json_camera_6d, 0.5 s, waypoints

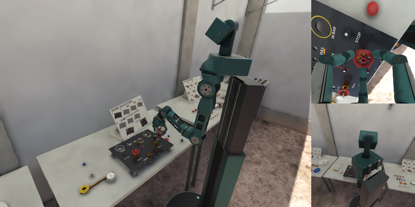R 21 239 1285, -3 90 43, 62 35 -70, 48, tips 0 -32 152, 29 17 152, -28 16 152. Base. Camera 899, 4 -91 -42
{"arm": {"position": [0.021, 0.239, 1.285], "rotation": [0.784, -0.241, 0.572, 0.620, 0.353, -0.701], "gripper": 0.048, "thumb": [0.000, -0.032, 0.152], "index": [0.029, 0.017, 0.152], "middle": [-0.028, 0.016, 0.152]}, "base": [0.000, 0.000, 0.000]}

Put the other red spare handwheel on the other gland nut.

{"arm": {"position": [0.004, 0.250, 1.274], "rotation": [0.725, -0.260, 0.638, 0.687, 0.331, -0.647], "gripper": 0.033, "thumb": [0.000, -0.022, 0.149], "index": [0.015, 0.009, 0.147], "middle": [-0.015, 0.009, 0.148]}, "base": [0.000, 0.000, 0.000]}
